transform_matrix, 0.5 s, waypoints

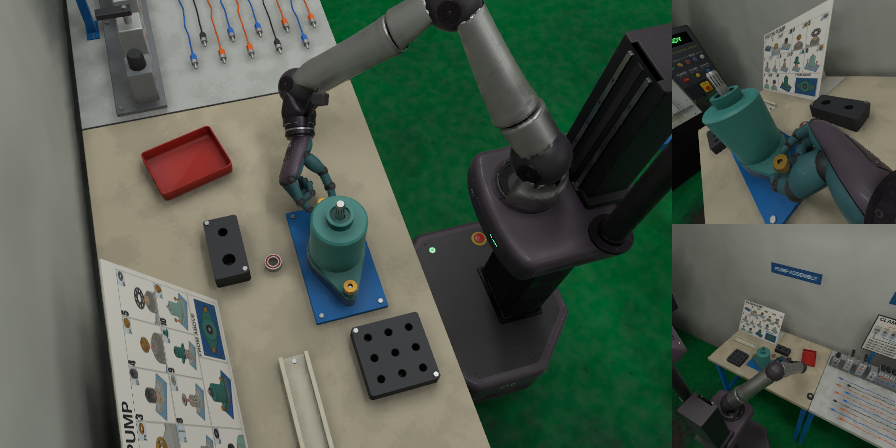R 483 -54 921, -43 71 -56, 85 52 0, 19, tips 15 23 124, 16 71 125, 6 43 74, -10 40 66, -21 39 60. Base. Camera 686 576 2022, -17 -46 -87, -96 28 4
matrix: -0.295 0.853 -0.431 0.483 0.475 0.522 0.708 -0.054 0.829 0.004 -0.559 0.921; gripper: 0.019; thumb: 0.015 0.023 0.124; index: 0.016 0.071 0.125; middle: 0.006 0.043 0.074; ring: -0.010 0.040 0.066; little: -0.021 0.039 0.060
base: 0.000 0.000 0.000

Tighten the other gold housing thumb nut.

matrix: -0.272 0.876 -0.399 0.482 0.504 0.483 0.716 -0.055 0.820 -0.006 -0.572 0.921; gripper: 0.011; thumb: 0.015 0.028 0.124; index: 0.016 0.064 0.125; little: -0.021 0.039 0.059
